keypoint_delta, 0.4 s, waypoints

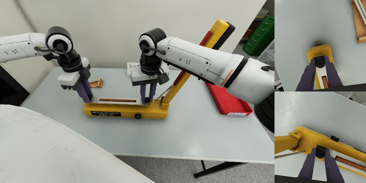R 43 412 321, 0 100 1, -98 0 -19, 24. L -221 414 333, 0 100 0, 14 0 99, 25. Base. Head 29 48. Camera 519, 0 75 66, 100 0 0

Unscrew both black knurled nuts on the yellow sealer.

R499500498506500515497500481 L501499498485500515515500485 B500500500 E500500
